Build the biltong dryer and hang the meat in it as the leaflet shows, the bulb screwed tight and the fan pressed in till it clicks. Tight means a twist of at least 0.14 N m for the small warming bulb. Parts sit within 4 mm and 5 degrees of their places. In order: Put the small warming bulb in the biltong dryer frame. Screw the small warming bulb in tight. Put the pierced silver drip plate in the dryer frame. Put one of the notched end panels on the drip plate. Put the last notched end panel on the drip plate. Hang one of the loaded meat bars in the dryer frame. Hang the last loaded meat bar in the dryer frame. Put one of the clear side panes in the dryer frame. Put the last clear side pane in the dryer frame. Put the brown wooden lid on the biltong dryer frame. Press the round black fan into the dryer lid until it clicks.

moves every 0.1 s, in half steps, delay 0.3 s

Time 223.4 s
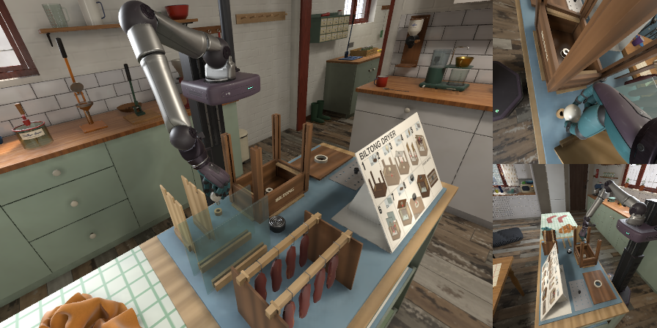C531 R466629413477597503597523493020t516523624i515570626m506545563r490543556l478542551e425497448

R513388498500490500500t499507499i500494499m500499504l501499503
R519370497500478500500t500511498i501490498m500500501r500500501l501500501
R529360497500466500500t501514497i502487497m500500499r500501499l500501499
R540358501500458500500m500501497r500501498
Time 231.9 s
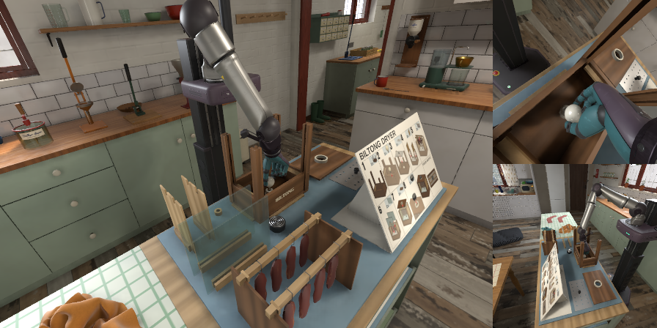C531 R513633435478595477552532579019t515522625i515569626m507543572r490540564l479540558e470499434

hold
hold
hold
hold
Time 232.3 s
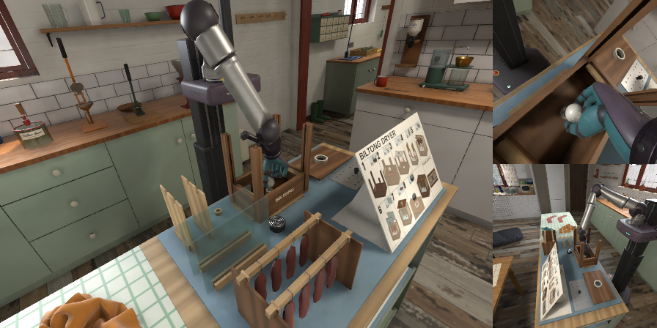C531 R513635435478595477552532579019t515522625i515569626m507543572r490540565l478539558e471501434

R500502502t500501500i500499500
Rt500499500i500500501
Rt500497500i500502500
Rt500496500i500504500
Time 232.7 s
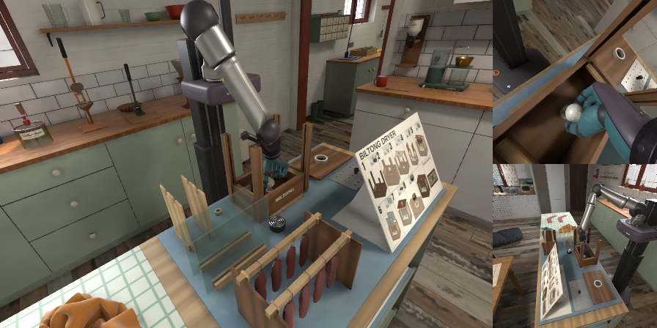C531 R513635435478595477552532579018t515522625i515569626m507543572r490540565l478539558e471501434

R500496502500500498500t500491499i500510499
R500492502503500494500t500493499m500500501r500500501l500500501
R498488502506500491500t500497499i500505499m500500502
R497488504506500489500t500501500
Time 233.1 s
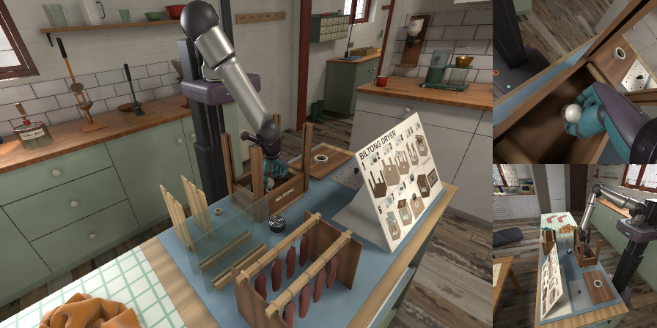C531 R513635434478595477552532579023t515519625i515571626m507543572r490540565l478539558e471501434

R497490504506500489500
R499492504506500489500
hold
R500496502
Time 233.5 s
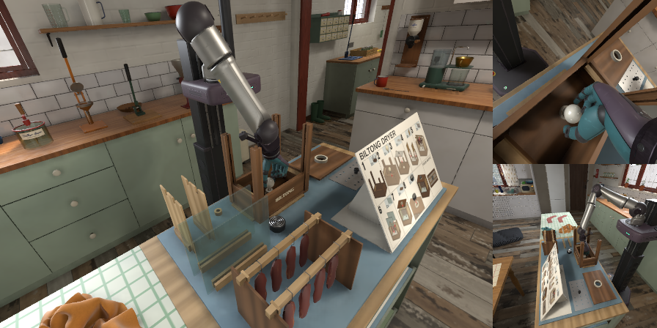C531 R513634435482596479554528580032t515514624i515579625m507543574r490540566l478539559e467502433

hold
hold
R500498502500494500500t500505500i500495500
R500496502500488500500
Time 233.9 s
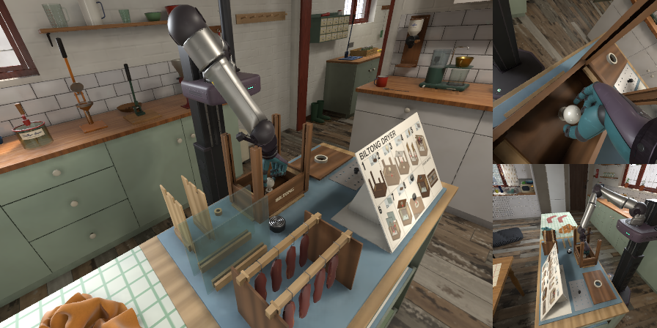C531 R514633435486597481555523580031t515515624i515579625m507543574r490540566l478539559e462503433

R500496502500486500500t500505500i500495500
R500498502500488500500t500504500i500496500
Rt500504500i500496500
R500500502500506500500t500499500i500496500
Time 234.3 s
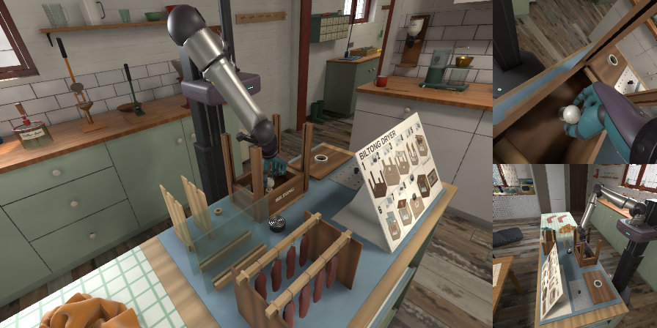C531 R514633435487597481552523582025t515518624i515575625m507543574r490540566l478539559e462503433

R500498502500534500500i500496500
R502500500500568500500i500496500
R503500496500606500500i500495500
R503500494498634500500t500504499i500497499
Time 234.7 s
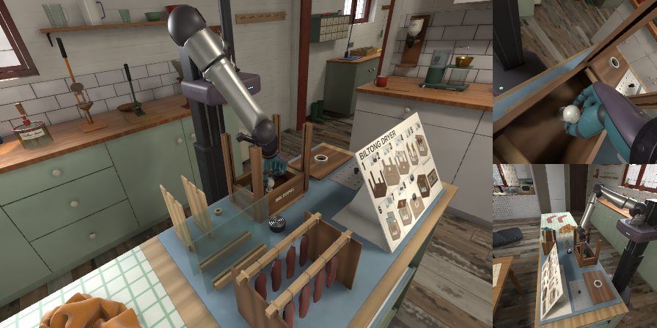C531 R514633435487597481550523583022t515519625i515570625m507543574r490540566l478539559e462503433

R501498492498652500500t501510498i501493498m500500498r500500498l501501499
R500498490498660500500t501514498i502489497m500500497r500500497l501501497
R499498492498664498500i502488497m500500497
R497498491498664498500t502513498m500500497r500500497e547474508
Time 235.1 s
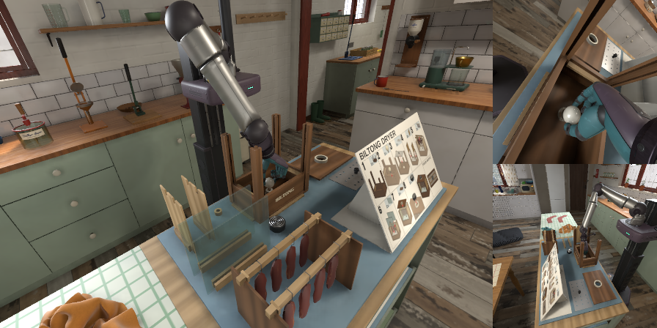C531 R514633435478597490587524544022t515519624i515568625m507543574r490540566l478539559e460500434

R495498493498664500500i501488497m500500497r500500497l500500498e552484505
R491498492500664500500t503514498m500500497l500500498
R489498496500664502500m500500497r500500497l500501498
R488498498500664502500e557508500
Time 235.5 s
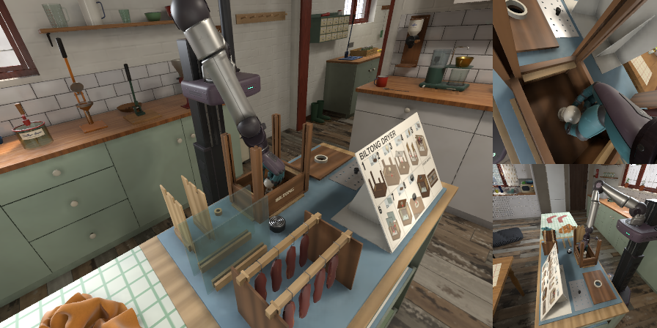C531 R514633434479597511589523461020t514520624i516567625m507543570r490540562l479540556e465495436

R490498500498662502500m500500497r500501497l500501498e553514497
R489498502498662502500e543522495
R489498504500662502500m500500497l500501498e536526494
R490498508500664502500m500501498r499501499l500501498e526530492
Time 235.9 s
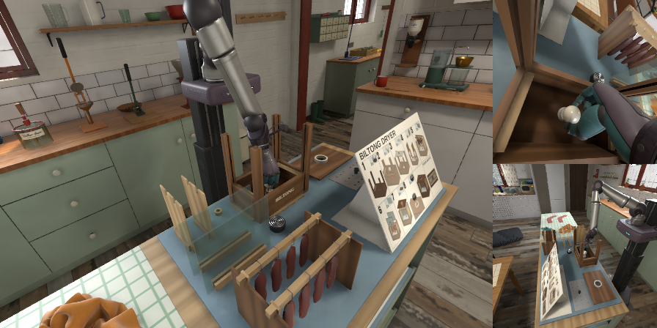C531 R514633433493597523536524410020t515520624i516568625m507543567r490540559l479541554e473494436

R492500511500664500500e514532490
R494500511500664500500e500536488
R496500511500664500500m500501499r500501499e486540485
R498498512502664500500
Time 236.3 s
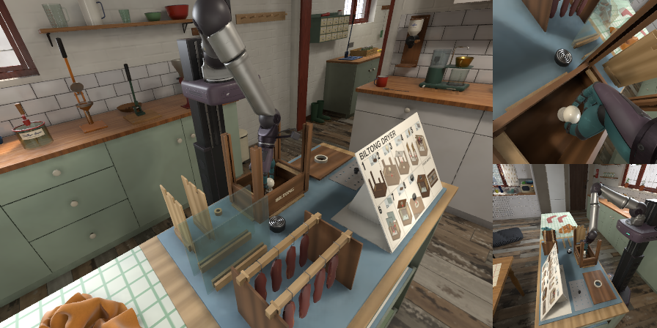C531 R513633433515597519444524421020t515520625i516568625m507544564r490541557l478542552e479498435

R500500512502664500500
R502498513502660498500
R504498511502640498500
R505498509500612498500
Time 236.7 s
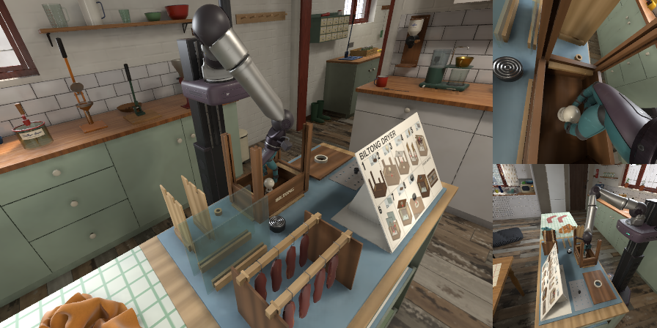C531 R512633434523597503404523483021t515520625i516568625m507545563r490542556l478542551e478504433

R503498505500572500500
hold
hold
hold
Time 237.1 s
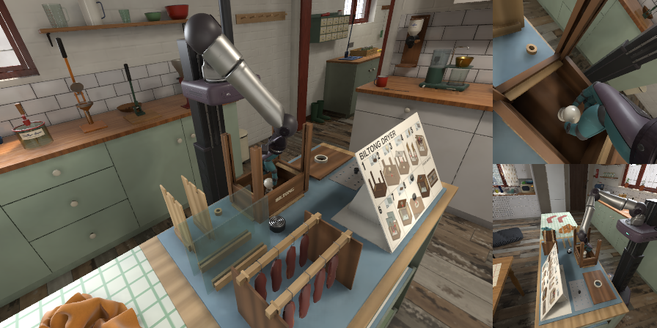C531 R512633435518597485424523560021t515520625i516568625m507545563r490542556l478542551e472508432

hold
hold
R502498502500502498500t501507499i500494499
R502498502500500498500t501500500i500499500
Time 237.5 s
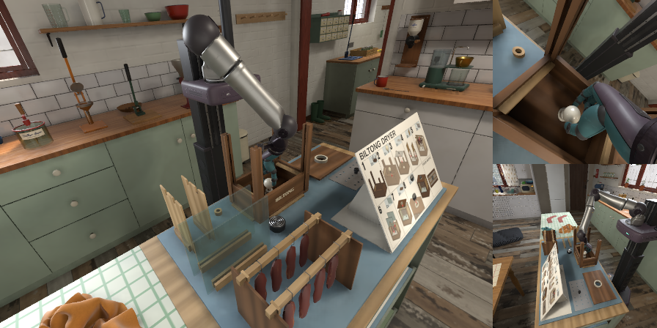C531 R512633435515597483431523568021t515520625i515567625m507545563r490542556l478542551e471509432

R500498500500478498500t500498500i500502500
R498500498500444498500t500496500i500504500
R499500496500402498500t500494500i500509500m500499503r500499502l500499501
R497500491500370500500t500496500m500499507r500497503l501498505
R499498492500350500500t500499500m500498507r500499506l500499503
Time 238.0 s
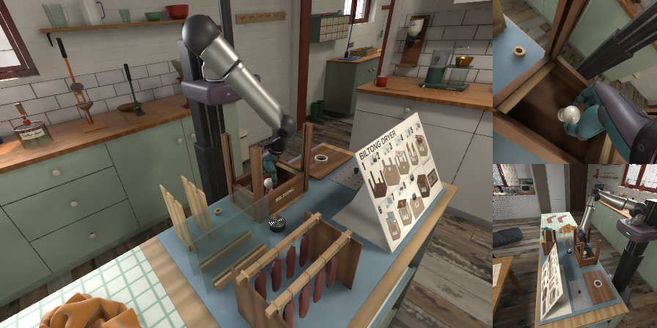C531 R512633435517597484428523565024t515518625i515569625m507545563r490542556l478542551e470509432

R501498492500340502500t500502500m500499507r500499504l501499506
R501498492500338502500m500500505r500500503l500499504e530464513
R503498494500336502500r500500502e518466511
R505498495500336500500r500500502
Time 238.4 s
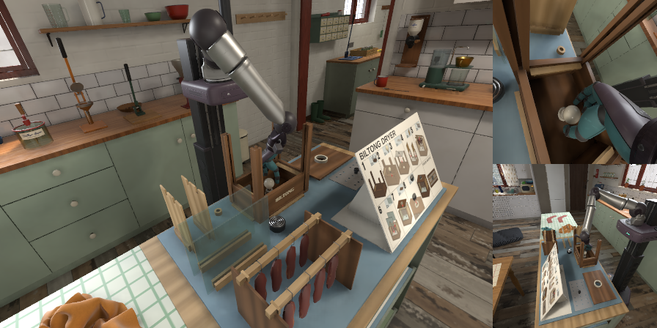C531 R512633434524597498403524506031t515514625i515577625m507543569r490540561l478540555e475506433

R507498497500336500500r500500502l501500501
R509498497498336500500m499500501r500500502l501500501e490468510
R508498501498338500500r500500502e478472508
R508498503500338500500e462478506
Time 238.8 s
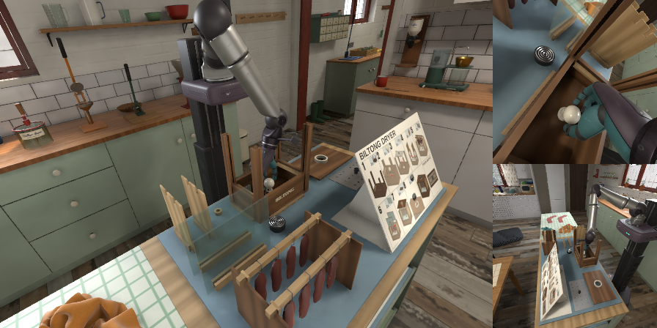C531 R513633433516597517434524428030t515516625i515578625m507544573r490540564l478539558e479500434

R507498505500338500500
R505500507500336500500
R505500507500336500500
R502500511500336500500
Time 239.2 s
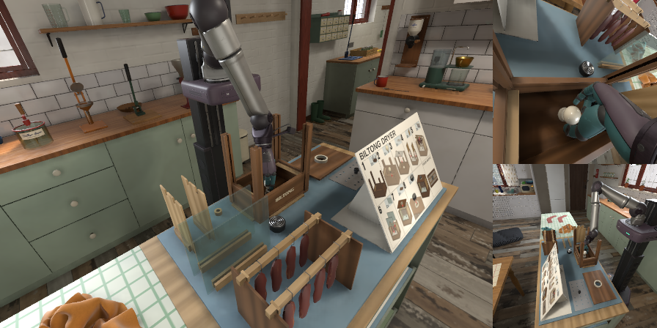C531 R514633433497597524514524404030t515516625i515578625m506543574r490540566l479539559e477496436

R500500510500336500500
R496500511500338500500
R494500509502338500500e441536490
R492498509502338500500e455542488
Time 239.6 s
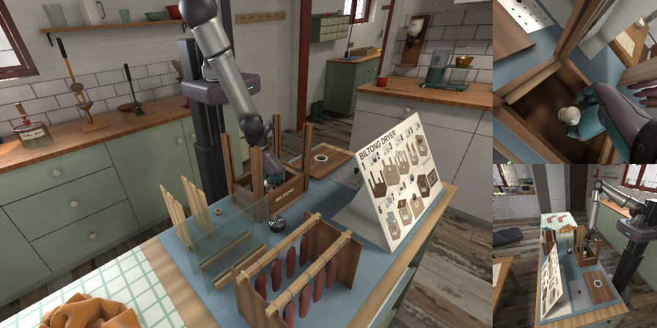C531 R515633434480597512584524451030t515516625i515578625m506543574r490540566l479539559e470494436

R493498507502340500500e476542488
R493498505502362498500e490538488
R493498503502390498500
R496498501502430500500
